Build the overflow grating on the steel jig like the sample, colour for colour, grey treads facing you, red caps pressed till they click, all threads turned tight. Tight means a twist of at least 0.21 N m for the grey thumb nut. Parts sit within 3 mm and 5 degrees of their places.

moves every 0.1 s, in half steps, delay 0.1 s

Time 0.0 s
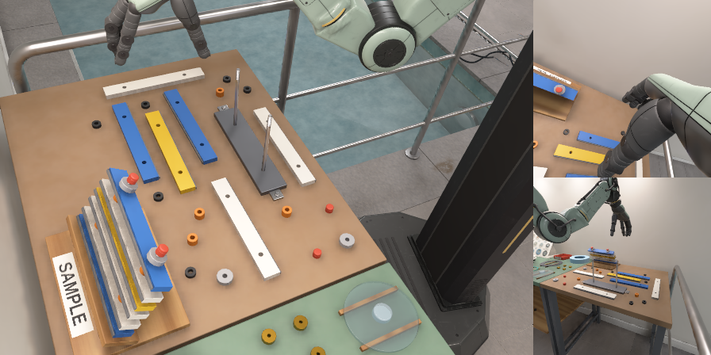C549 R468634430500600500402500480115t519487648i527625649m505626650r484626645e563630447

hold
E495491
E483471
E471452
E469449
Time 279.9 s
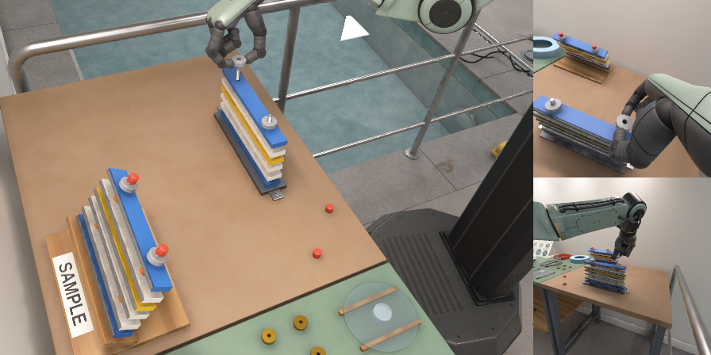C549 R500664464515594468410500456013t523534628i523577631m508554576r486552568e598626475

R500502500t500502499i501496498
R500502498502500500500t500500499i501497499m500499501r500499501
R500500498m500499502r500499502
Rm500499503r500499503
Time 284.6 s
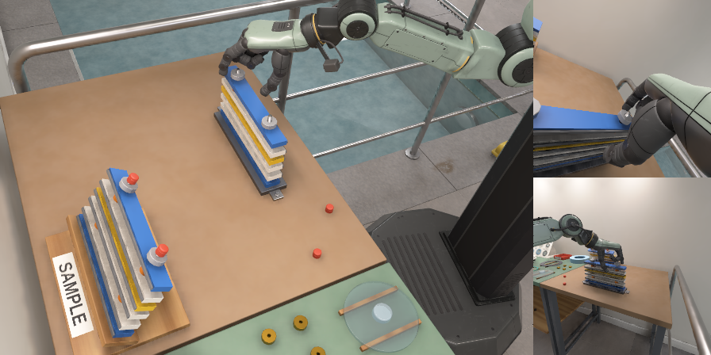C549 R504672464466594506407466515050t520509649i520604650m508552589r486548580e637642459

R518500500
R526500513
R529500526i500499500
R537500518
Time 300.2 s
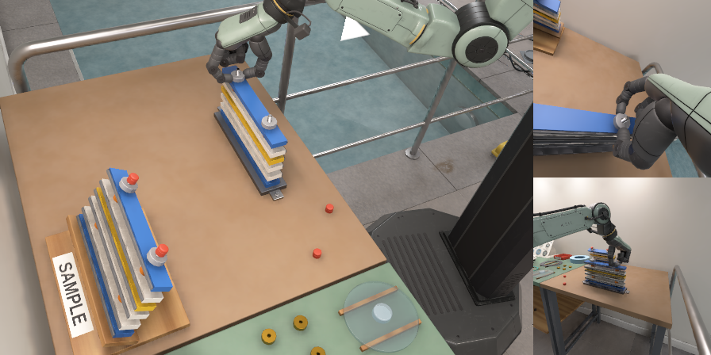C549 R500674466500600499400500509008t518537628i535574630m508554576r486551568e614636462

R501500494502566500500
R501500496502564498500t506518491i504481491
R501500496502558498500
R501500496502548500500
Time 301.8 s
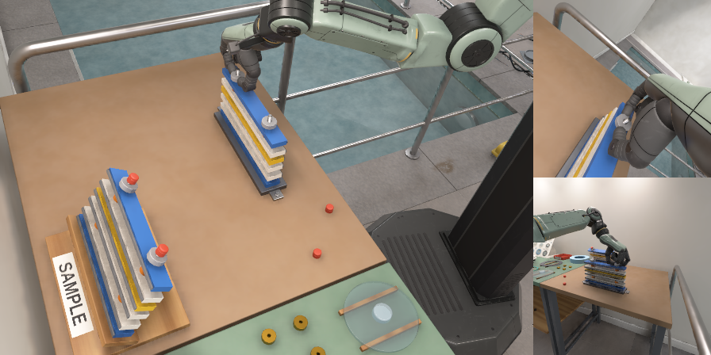C549 R500674465500600500453500588011t524535628i524576630m508554576r486551568e603630452

R500500500500518498500
R500500498500534498500
R500500498500540500500
R500500498498538500500
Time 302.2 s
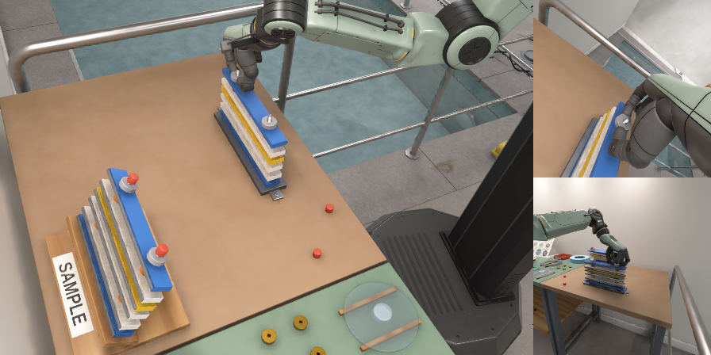C549 R501674465500600500464500593011t524535628i524576630m508554576r486551568e600628451

R500498500500526500500
hold
Rt500518492i503481490
hold
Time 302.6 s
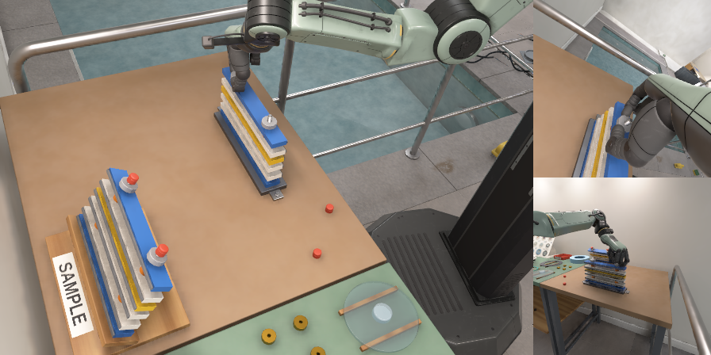C549 R500674465499600500481500598010t528536628i524575630m508554576r486551568e595625449

Rt500513495i503486493
Rt500505498i501495498
R506498499t500500499i501500500
Rt501499500i500501500
hold
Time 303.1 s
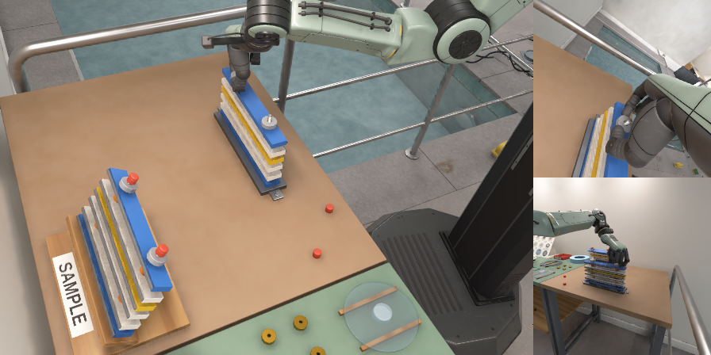C549 R500674465500600500482500598011t528535628i524577631m508554576r486551568e595625449

Rt500499500i499500499
Rt499497500i499501499
Rt498493500i499507499m500499504r500499503
Rt495491499i499510499m500499507r500498507
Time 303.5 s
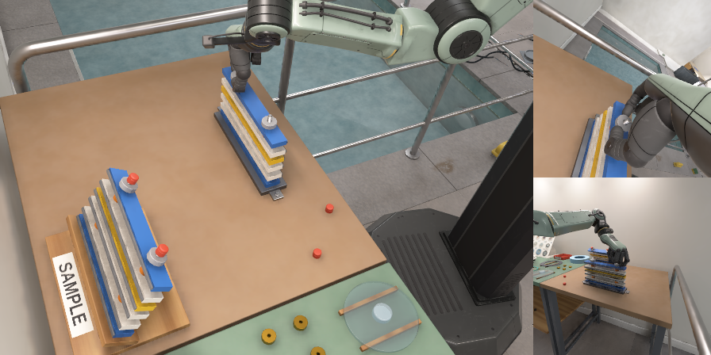C549 R500674465500600500482500598013t529534628i523578631m508554576r486551568e595625449

Rt495494501m500500507r500497508
Rt496498500i499503500m500500507r500498507
R500498500i500499501m500500506r500499505
R500490500t499501500m500499505
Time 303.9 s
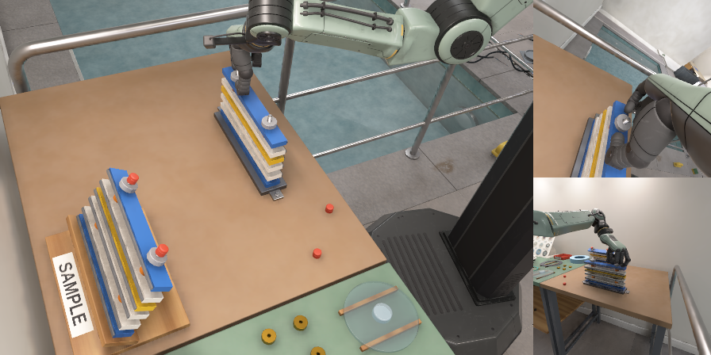C549 R501674465500600500482500598026t523525629i522588630m508553584r486548576e595625449

R502478498498498500500r500500502
R506458489498488502500m500500502
R515442477499478504500
R525442458499466506500
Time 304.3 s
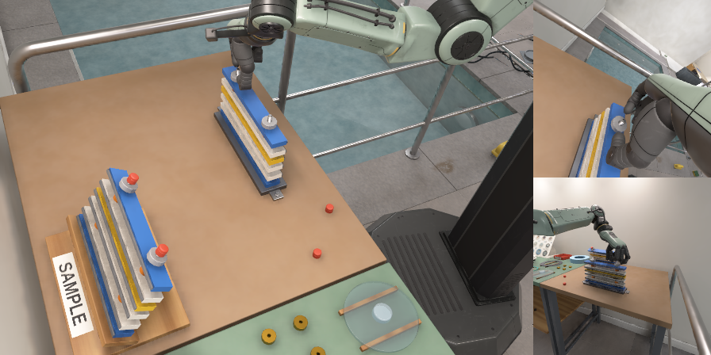C549 R501668464499600499478501597024t522526629i522587631m508552589r486548579e596626449

R532448441498458508500
R538460424496450509500
R543476407494442509500
R550496396492438509500
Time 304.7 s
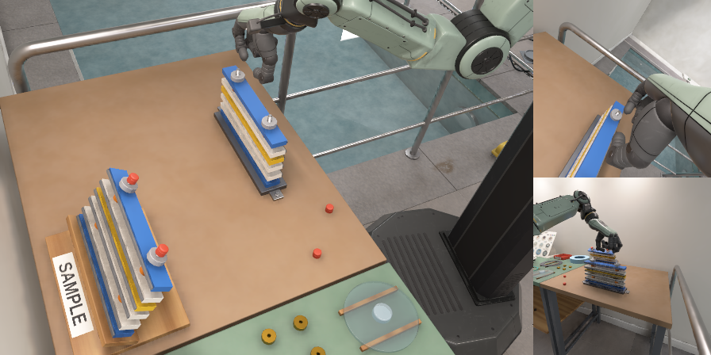C549 R507657451493600496449500586024t522526629i522587631m508553590r486548580e608632448

R551512392490438508500
R548528393489440506500
R547540397489440506500
R546552403489442504500
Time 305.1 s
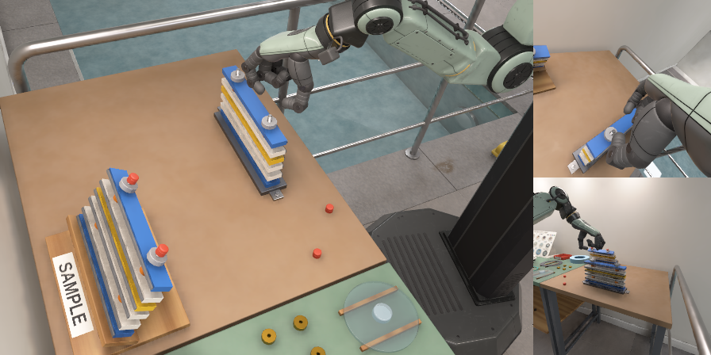C549 R518658428491599487416500554024t522526629i522586631m508553590r486548580e624639449

R546562405487444503500
R543570411485444501500
R541578417485444501500
R540586422485446501500
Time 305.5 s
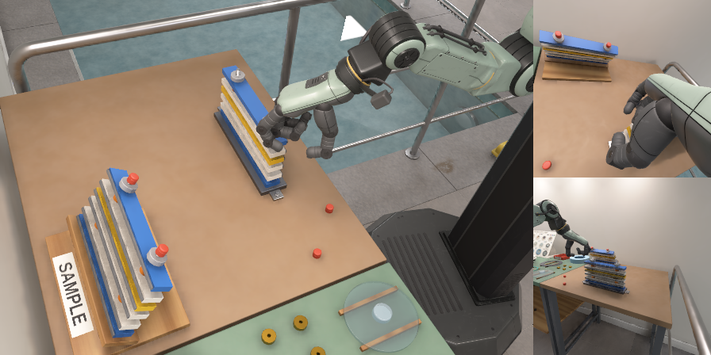C549 R528671407497597477401500514024t522526629i522586631m508553590r486548580e636642452

R539592428484448499500
R537594438484450497500
R533592448486452497500
R524578460488462498500
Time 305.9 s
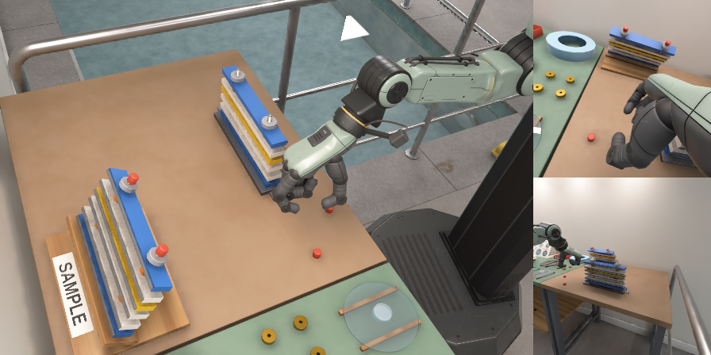C549 R537690390509595469404501474024t522526629i522586631m508553590r486548580e639643453

R518558473492474498500
R511534486494486499500
hold
hold
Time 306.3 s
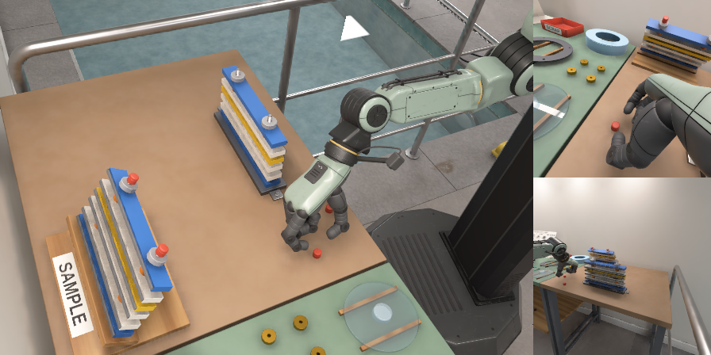C549 R541703384517593467412500453024t522526629i522586631m508553590r486548580e636642452

R500502500500500500500
R500502500
hold
hold
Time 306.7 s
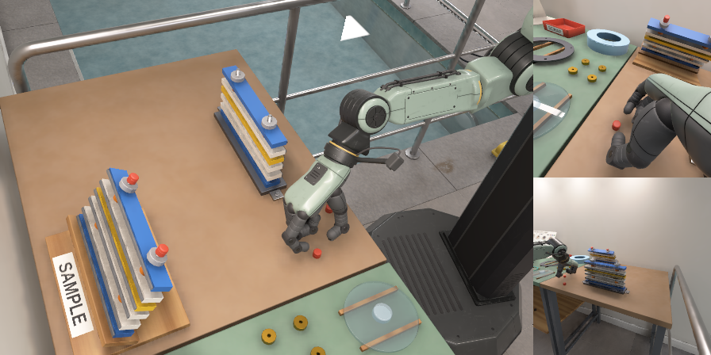C549 R541703384517593467412500453024t522526629i522586631m508553590r486548580e636642452

hold
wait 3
R501506494t500502500i500498500
R500514488t500505500i501495500
R499522485i501495500
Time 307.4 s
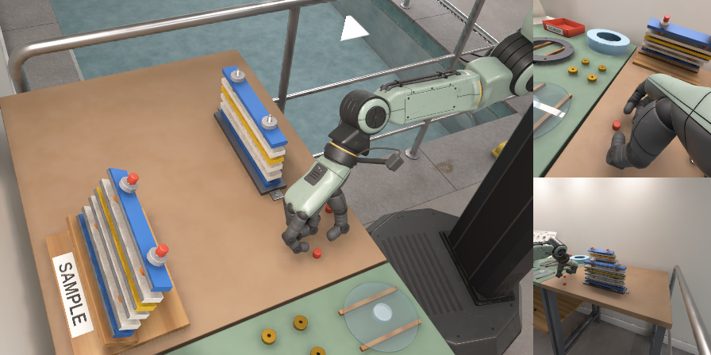C549 R542704383517593467412500453024t522527629i522586631m508553590r486548580e636642452

R498526487i501496500
R500522492t500502500i500498500
R500514498500500500500
R500508500t500499499i500498499m500500499
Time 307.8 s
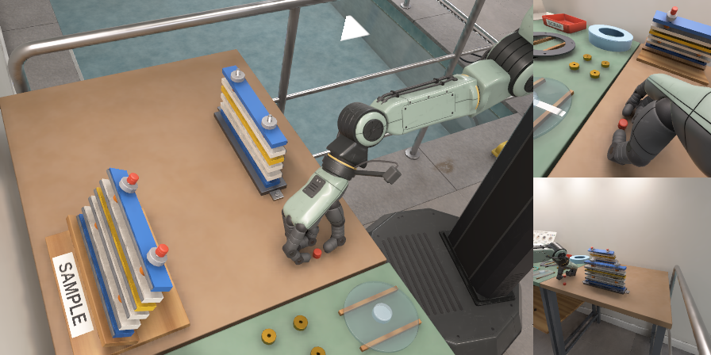C549 R541709381518593467412500453017t523531629i523581631m508553590r486548580e634641451

Rt500502499i501496498m500500497r500501497
Rt500504499i501494498m500499496r500500496
Rm500500496
Rt499500502i499501502m500500503r500500503
